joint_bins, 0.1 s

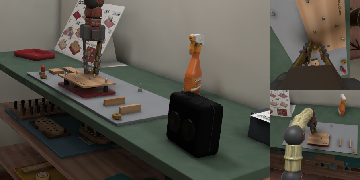R joints -12 18 26 81 0 55 106, 637 133 79, -1 -1 -100, -100 7 0, 27. Torso joints 294. Base. Camera 68 -1362 435, 44 86 -26, 89 -44 7

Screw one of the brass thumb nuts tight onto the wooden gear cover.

128 128 128 128 128 128 128 35 128 128 128 128
